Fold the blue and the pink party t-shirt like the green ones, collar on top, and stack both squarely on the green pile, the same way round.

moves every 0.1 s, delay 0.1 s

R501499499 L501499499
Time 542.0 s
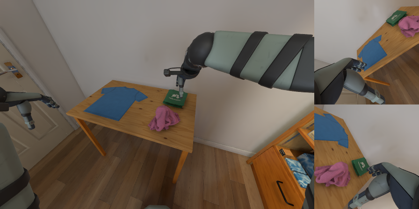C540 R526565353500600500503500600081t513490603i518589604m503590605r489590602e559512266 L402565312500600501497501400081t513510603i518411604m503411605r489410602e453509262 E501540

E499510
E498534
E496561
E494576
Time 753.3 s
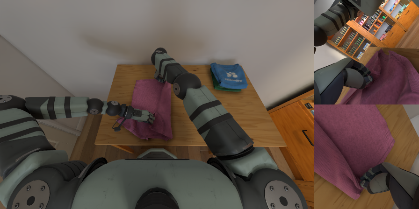C560 R512634374562579500423561520000t514537603i519546605m504545604r490541602e525568305 L491633297544590500411544513000t514463602i517451605m503455604r489458603e389568282 E500560

hold
R502499498
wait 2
L503500499
hold
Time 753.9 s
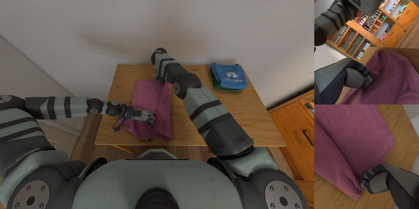C560 R512635374562579500423560521000t514537603i519546605m504545604r490541602e525567305 L491633297544590500411544513000t514463602i517451605m503455604r489458603e389568283 E500560

hold
hold
R502499498500500502500t501513494i498489495 L501499499500500502500t501488495i500512496
R502499498501500505500t500505498i498495498m500501500r500505501 L502498500500500504500t500497498i500504498m500497500r500494500
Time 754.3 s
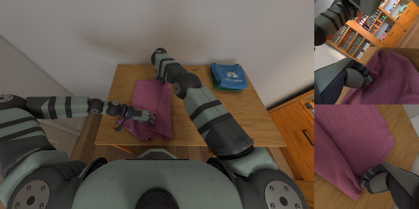C560 R512635374562579500423560520000t514537603i519546605m504545604r490541602e525567305 L491633297544590500411543513000t514463602i517451605m503455604r489458603e389568283 E500560

R502498498501501507500t499492501i499505500m500508501r500512501e514486505 L503498500500500505500t499512502i500493500m500488501r500485500
R501498497500501507500t499486502i500510500m500511501r500515500 L503498500500499506500t498520502i500487500m500484501r500482500
R501498497500501506500t500484502i500511500m500510501 L503499499500499506500t498521502i500486500m500486500
R500498498501500506500t500490501i500507500 L503499500500499505500t499513501i500492500m500493500r500492500
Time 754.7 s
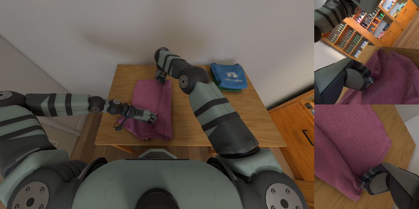C560 R512634374555584500418554521007t513531603i518550605m504552605r489551603e530562306 L492633297537593500408537513014t513472604i518446605m503445605r489445603e391566285 E500560

R501498498501500507500m500502500 L502499500500499505500t500505500
R501498498500501507500t500499500r500501500 L502498500500499506500
R501498498500501506500 L503498500500499506500
R501499498501501506500 L503498500499500505500
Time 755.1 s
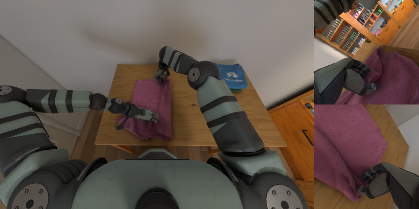C560 R512634374547588500414546523023t513522604i518557605m504557605r490557602e536558307 L492633298530595501405529511033t513484604i518438605m503438605r489438603e394562287 E500560

R501498498501501507500 L503499499499500505500
R501498499500501507500 L503499499500499506500
R499499499500501508500 L501499499500499507500
R497500498500501510500 L499500499500499507500
